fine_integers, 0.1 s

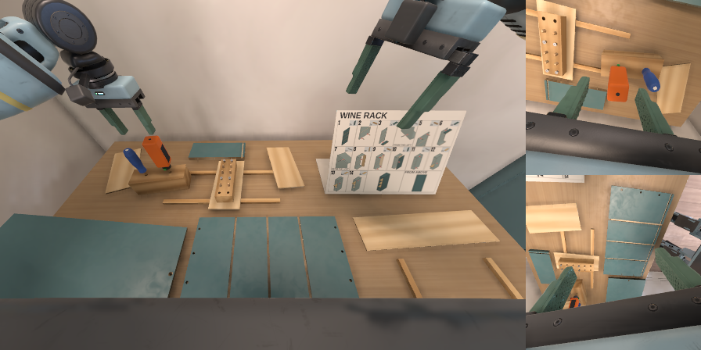R 462 -189 423, -6 17 -98, -94 -35 0, 108. L 566 329 295, 4 -2 -100, 1 100 -2, 64. Base. Head 0 50. Camera 183 0 566, 64 0 -77, 0 -100 0
46154,-18902,42294,-24904,17286,2238,10813,56593,32864,29465,101,31019,-288,6372,0,0,0,9,8726

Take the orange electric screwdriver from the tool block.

46168,-18912,42294,-24902,17283,2252,10813,59709,34672,26974,-1854,31214,-1,6372,-17,5,1,12,8727
